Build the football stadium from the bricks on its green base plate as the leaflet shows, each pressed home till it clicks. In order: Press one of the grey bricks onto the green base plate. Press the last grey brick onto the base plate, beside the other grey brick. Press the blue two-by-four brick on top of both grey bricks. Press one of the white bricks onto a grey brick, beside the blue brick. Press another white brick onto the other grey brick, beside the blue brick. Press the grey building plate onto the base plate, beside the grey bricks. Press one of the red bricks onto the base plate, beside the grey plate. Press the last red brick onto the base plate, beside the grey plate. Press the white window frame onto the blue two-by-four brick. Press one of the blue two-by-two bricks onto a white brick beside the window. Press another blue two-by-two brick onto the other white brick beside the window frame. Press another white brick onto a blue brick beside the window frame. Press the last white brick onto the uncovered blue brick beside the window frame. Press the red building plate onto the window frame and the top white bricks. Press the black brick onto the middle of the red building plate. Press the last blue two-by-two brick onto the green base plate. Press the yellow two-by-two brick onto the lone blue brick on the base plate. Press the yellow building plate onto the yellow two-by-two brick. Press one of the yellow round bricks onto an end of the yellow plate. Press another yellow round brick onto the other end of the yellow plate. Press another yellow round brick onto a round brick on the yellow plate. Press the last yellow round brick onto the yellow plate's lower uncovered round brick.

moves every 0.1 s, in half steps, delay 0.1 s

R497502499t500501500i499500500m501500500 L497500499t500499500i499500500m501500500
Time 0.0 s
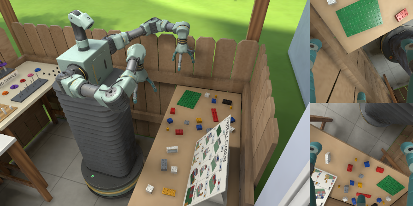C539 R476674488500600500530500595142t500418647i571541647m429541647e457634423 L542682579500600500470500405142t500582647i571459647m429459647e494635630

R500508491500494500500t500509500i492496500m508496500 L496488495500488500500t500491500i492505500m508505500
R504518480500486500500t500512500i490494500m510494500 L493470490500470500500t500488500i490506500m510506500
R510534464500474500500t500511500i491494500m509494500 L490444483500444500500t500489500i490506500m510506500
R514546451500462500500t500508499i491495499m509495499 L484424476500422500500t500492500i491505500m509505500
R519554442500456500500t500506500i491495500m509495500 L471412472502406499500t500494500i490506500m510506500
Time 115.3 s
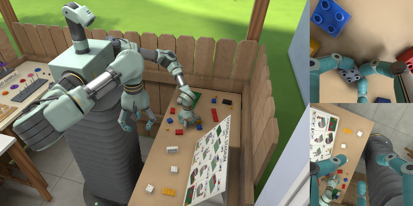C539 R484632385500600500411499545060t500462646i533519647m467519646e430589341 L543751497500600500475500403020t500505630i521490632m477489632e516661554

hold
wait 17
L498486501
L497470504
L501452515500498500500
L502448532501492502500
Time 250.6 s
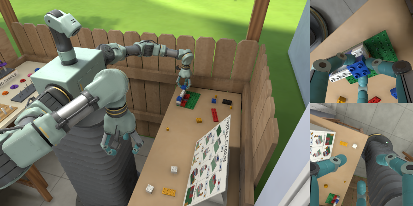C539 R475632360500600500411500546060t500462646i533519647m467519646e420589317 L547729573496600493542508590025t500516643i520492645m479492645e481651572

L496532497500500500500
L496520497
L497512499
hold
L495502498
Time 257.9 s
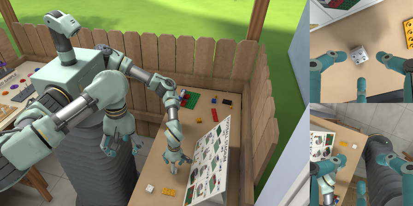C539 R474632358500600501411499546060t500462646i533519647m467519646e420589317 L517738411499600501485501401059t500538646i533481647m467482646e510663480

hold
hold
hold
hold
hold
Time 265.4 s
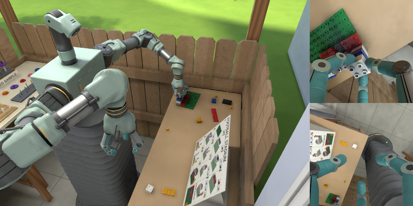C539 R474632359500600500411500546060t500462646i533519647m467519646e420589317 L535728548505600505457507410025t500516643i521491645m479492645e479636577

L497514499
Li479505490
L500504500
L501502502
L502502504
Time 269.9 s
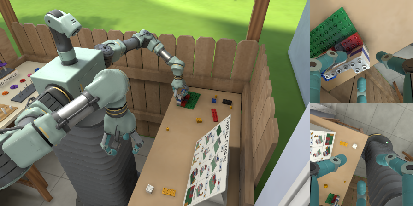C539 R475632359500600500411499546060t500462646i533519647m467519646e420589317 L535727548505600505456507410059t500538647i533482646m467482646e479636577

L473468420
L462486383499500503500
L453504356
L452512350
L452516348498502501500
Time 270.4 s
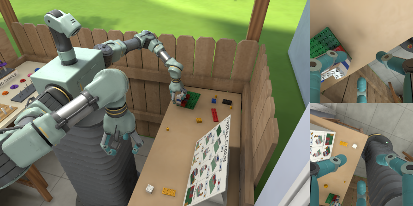C539 R474632359500600500411500546060t500462646i533519647m467519646e420589317 L529722527504600505456506410059t500538647i533481646m467482646e483636575

L451516351
L451516351496502502500e575536415
L451516352
L451518351
L451518351
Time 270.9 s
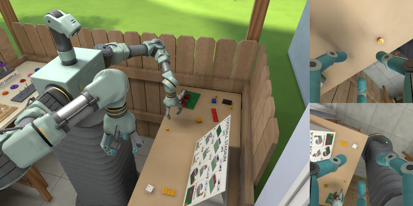C539 R474632359500600500411500546060t500462646i533519647m467519646e420589317 L519726495503600504455505411059t500538647i533481646m467482646e498644559

L451518351499502503500
L451516352
L451516352496502502500
L450518353
L451518352
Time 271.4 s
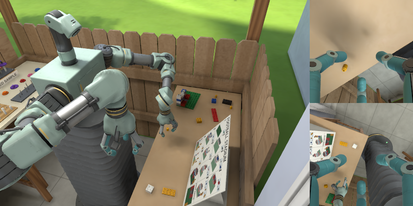C539 R475632359500600500411499546060t500462646i533519647m467519646e420589317 L509729462502600503454504411059t500538647i533481646m467482646e511654532

L451518352498502501500
L451516352
L451518352496502502500
L451516352
L452516354496500502500e473512351
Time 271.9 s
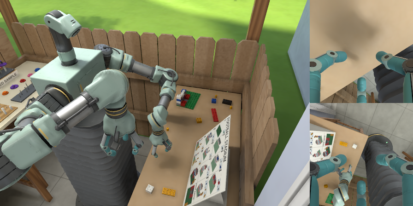C539 R474632359500600500411499546060t500462646i533519647m467519646e420589317 L499733430501600502453502412059t500538647i533481646m467482646e513662499

L452516354e464506351
L451518355498502501500
L452518354496502502500
L452516359
L462512388
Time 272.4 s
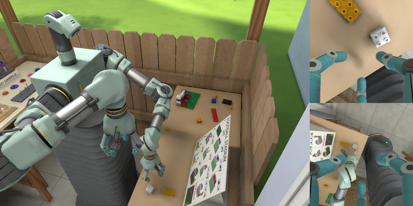C539 R474632359500600500411499546060t500462646i533519647m467519646e420589317 L489736397500600501453501412059t500538647i533481646m467482646e505664467

L472508423
L486504462
hold
hold
hold
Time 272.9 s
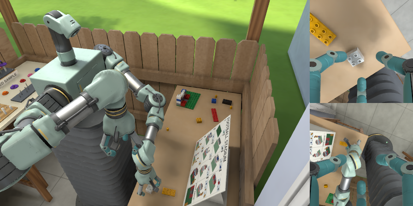C539 R474632359500600500411499546060t500462646i533519647m467519646e421589317 L484738383500600500453500412059t500538647i533481646m467482646e496664451

hold
hold
hold
hold
L500502504
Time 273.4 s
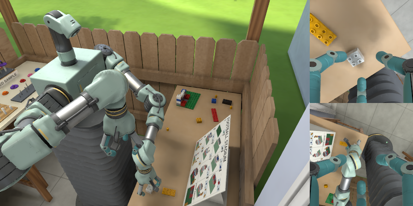C539 R474632359500600500411499546060t500462646i533519647m467519646e421589317 L484738383500600500453500412059t500538647i533481646m467482646e496664451

hold
hold
hold
hold
L501522506t500495500i496502501m504501501
L503540507499498498500
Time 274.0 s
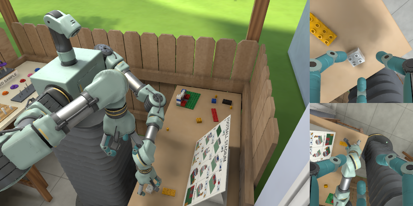C539 R474632359500600500411499546060t500462646i533519647m467519646e421589317 L484738384500600500453500412059t500538647i533481646m467482646e496665452

L503550507t500499499i499500500m501500500
L502542504t500494498i494504498m506504498
L499528503500498500500t500499500i499501500m501501500
L497518504
L499508503t500502501
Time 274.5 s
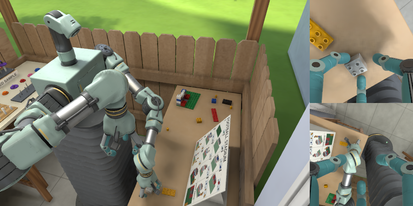C539 R474632359500600500411499546060t500462646i533519647m467519646e421589317 L485746384500600500454500411048t500531646i528484646m472484646e493669452

hold
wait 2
Lt500491500i492504500m508504500
L499502503t500488500i489506500m511506500
Lt500488500i489506500m511506500
Lt500497499i495503498m504503498
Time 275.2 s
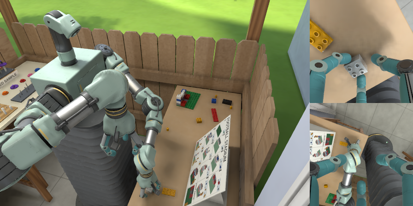C539 R474632359500600500411499546060t500462646i533519647m467519646e421589317 L485747384500600500454500411037t500526647i523487647m477486647e493669452

Lt500496497i490505495m509505495
Lt500491495i483508491m517508491
Lt500488494i480510489m520510489
Li480508490
Lt500493497
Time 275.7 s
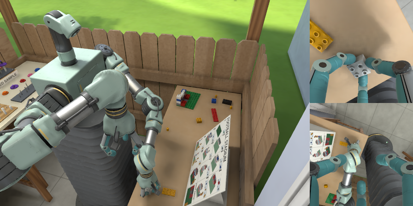C539 R474632359500600500411499546060t500462646i533519647m467519646e421589317 L485747384500600500454500411025t500516643i521492646m479491645e493669452

Li480507490m519507491
hold
hold
L499486503m520506491e503496501
L500468504
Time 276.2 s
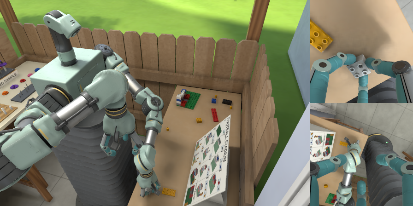C539 R474632359500600500411499546060t500462646i533519647m467519646e421589317 L485747384500600500454500411025t500516643i521492645m479492645e493670452

L508450516500498500500i480506490
L520442533500492500500
L545444567500472500500
L569450598498450501500e574466595
L584460624498432501500
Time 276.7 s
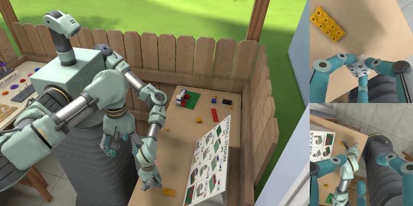C539 R474632359500600501411499546060t500462646i533519647m467519646e421589317 L488737388500600500459500409025t500516643i521492645m479492645e499665457

L587466631498426501500
L579474637501426502500
L575478642501426502500
L565482644501426502500
L557486650501426502500
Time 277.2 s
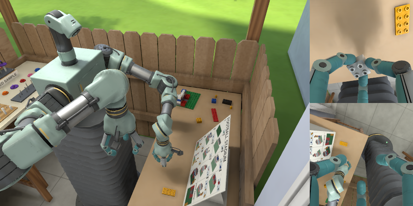C539 R475632359500600500411499546060t500462646i533519647m467519646e420589317 L506730416500600499510499401025t500516643i521492645m479492645e512661487

L547490653501426502500e495504651
L542492657501426502500e482506653
L539494656501426502500m520505491
L538494657501426502500
L538494657501426502500i480505491
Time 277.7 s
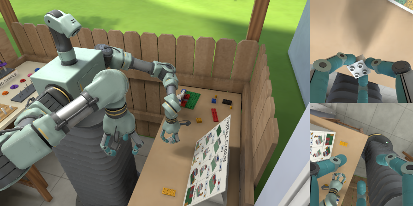C539 R474632359500600500411500546060t500462646i533519647m467519646e420589317 L517727449499600498562499422025t500516643i521492645m479492645e511662520

L538494657499426503500m520506491
L538494657499426503500
L535494656501428502500i479505490
L537494655501428502500
L537494655501428502500
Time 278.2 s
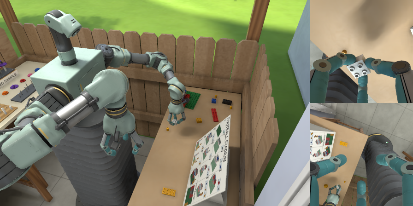C539 R474632359500600500411499546060t500462646i533519647m467519646e420589317 L526725483499600497594500467025t500516643i521492645m479491645e499659550

L537494655501426502500
L537494655501426502500t500494497
L537494655501426502500
L537492655501426502500m521505491
L535492656501426502500
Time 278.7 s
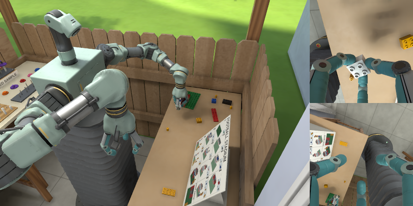C539 R474632359500600500411500546060t500462646i533519647m467519646e420589317 L534724517499600497598502521025t500516643i520492645m479491645e486651568

L535492656501426502500
L537494655501426502500
L537494655501426502500
L537498655502428504500
L533502648502430504500
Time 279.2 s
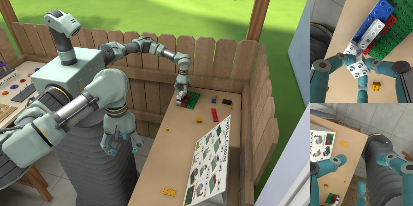C539 R474632359500600500411500546060t500462646i533519647m467519646e420589317 L542722551499600496571504570025t500516643i520492645m479491645e478645576

L525512612501448502500
L515518573502470499500
L506518531502488499500i479505490
Lm521505490
hold
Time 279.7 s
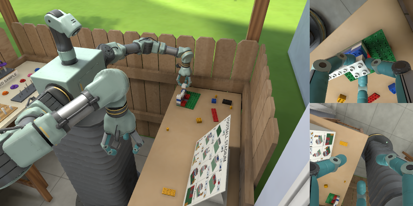C539 R475632360500600500411499546060t500462646i533519647m467519646e420589317 L548724574498600495542505590025t500516643i520492645m479491645e480647574

L497500499
hold
hold
hold
Li479504490
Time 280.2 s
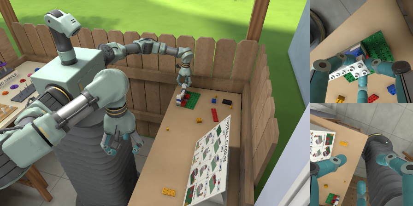C539 R474632360500600500411500546060t500462646i533519647m467519646e420589317 L548724574498600496542504591025t500516643i520492645m479491645e480647574

L496500495
L496498495
L496498495i479505490m522505490
hold
hold
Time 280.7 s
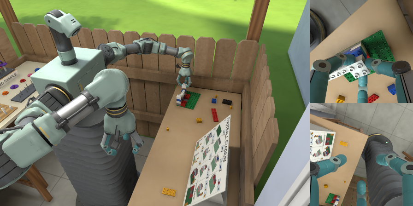C539 R475632359500600500411500546060t500462646i533519647m467519646e420589317 L548724574498600496542504591025t500516643i520491645m479491645e480647574

hold
L496508497495500503500
L495514498492500506500
L494524496
L496526497
L496526495
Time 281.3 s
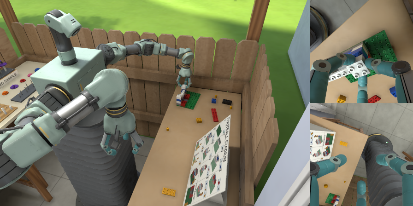C539 R475632360500600500411500546060t500462646i533519647m467519646e420589317 L547727574496600492542509590025t500516643i520491645m479491645e482648572

L496520497
L496512497m522504490
L496508497
L495504498
L493502499t500495498m522505490
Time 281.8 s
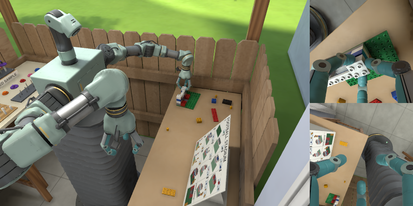C539 R474632360500600500411500546060t500462646i533519647m467519646e420589317 L547730573496600492542509590025t500515643i521491645m479491645e482651571

L494500496
L496500495i478504490
L497500495
L500500496
L501502497
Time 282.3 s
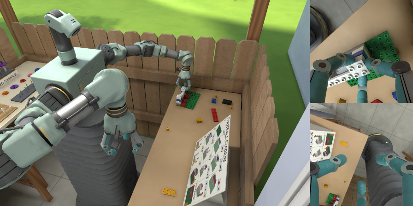C539 R475632360500600500411500546060t500462646i533519647m467519646e420589317 L547731573496600493542509590025t500515643i520491645m479491645e482651572

L502502499
L499502503
hold
L496502502
L495502498
L495504498
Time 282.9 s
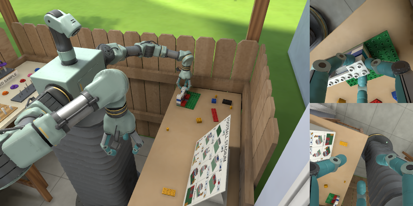C539 R474632359500600500411500546060t500462646i533519647m467519646e420589317 L547731573496600492542509590025t500515643i520491646m479490645e483651571

hold
Lt500496498
Lm522504490
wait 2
L497508499
L497514499
L496518497
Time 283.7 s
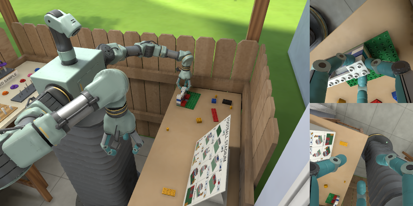C539 R475632359500600500411500546060t500462646i533519647m467519646e420589317 L547731573496600492542509590025t500515643i520491645m479490645e482651571

L496518497500500500500
L497518499
L497518499
hold
L496520497
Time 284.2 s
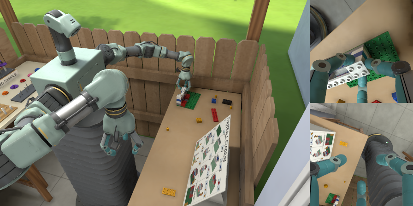C539 R474632359500600500411500546060t500462646i533519647m467519646e420589317 L547732573496600492541509591024t500515643i520491645m479490645e483652570

hold
hold
Lt500495497i481508491m519508492
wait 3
Rt500501500i498499500m502499500 L497516499t500497499i490504497m510504497
Rt500506499i491495498m508495498 L497512499t500499500i500500501m501500500
Rt500501500i498499500m502499500 Lt500501500i501499500m499499500
